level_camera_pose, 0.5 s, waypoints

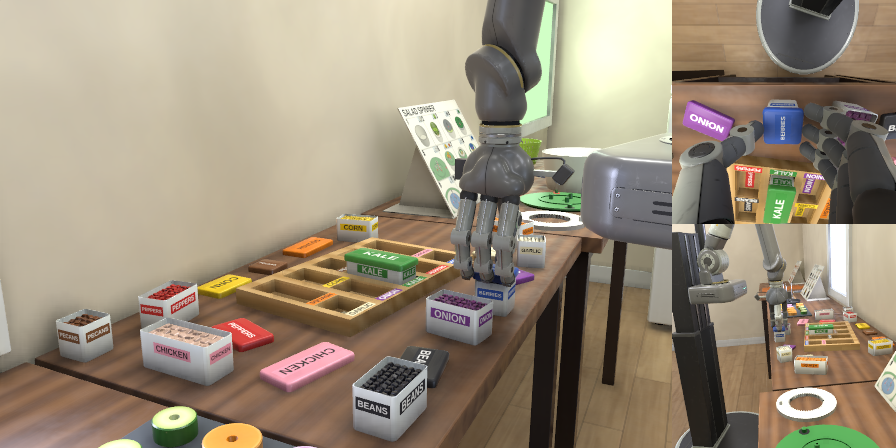R 232 283 908, 0 100 0, -53 0 -85, 51, tips 0 -40 175, 30 35 178, 0 35 178, -30 35 178. Base. Camera 1220, 0 24 97, 100 2 0
R558571477500600500447500415051t500500500i500500500m500500500r500500500 B500500500

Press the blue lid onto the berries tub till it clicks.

R558575477498600497446496416037t500506499i500498499m500498500r500498500
